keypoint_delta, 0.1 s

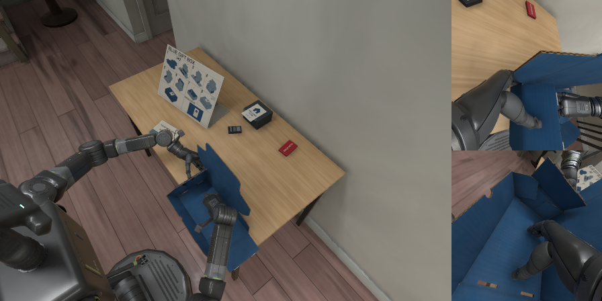R -76 1076 411, 2 100 4, -51 -2 86, 96, tips 15 -11 123, 21 106 124, 4 107 125, -13 107 122, -28 104 102. L -131 1003 559, 34 36 -87, -71 -51 -48, 96, tips 16 10 123, 21 -105 124, 4 -106 125, -12 -111 120, -28 -104 102. Base. Camera 1091, -1 83 56, 100 1 0

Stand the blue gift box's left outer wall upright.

R499511500497499501507504487t501503501i500501500m499497501r500500500l500500500 L485503478548510506531497538t502498501i500500500m500502501r500508502 B500500500
